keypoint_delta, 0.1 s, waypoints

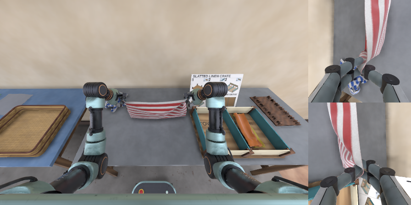R 212 487 454, -20 84 51, 0 -52 85, 0, tips 0 -5 145, 12 4 148, -12 4 147. L -201 487 454, 21 83 52, 0 53 -85, 0, tips 0 6 146, 12 -1 147, -12 -1 146. Base. Head 0 48. Camera 727, 0 74 67, 100 0 0

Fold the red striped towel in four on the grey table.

R500527467500506489500507490t500530480i500473484m500475486 L500529464500505491500501499t500471480i500522486m500523486 B500500500 E500498
